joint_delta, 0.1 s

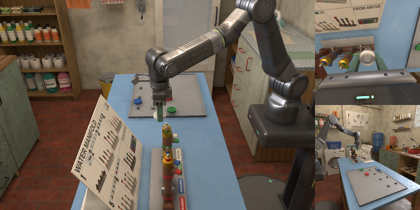R joints -26 43 63 0 74 26, 618 202 212, 0 0 -100, 0 -100 0, 45. Torso joints 496. Base. Camera 602 1077 791, 2 -85 -52, -100 -1 -3

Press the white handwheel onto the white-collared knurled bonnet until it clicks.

R502499501500500498490 B500500500
